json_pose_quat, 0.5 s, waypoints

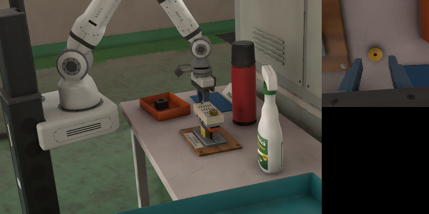R 443 -227 855, -1 0 -100, 17 98 0, 41. Camera -471 -1783 1553, 40 84 -36, 89 -46 -8
{"arm": {"position": [0.443, -0.227, 0.855], "rotation": [0.003, -0.087, -0.996, -0.001], "gripper": 0.041}}

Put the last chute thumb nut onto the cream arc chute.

{"arm": {"position": [0.442, -0.227, 0.815], "rotation": [0.005, -0.087, -0.996, 0.000]}}
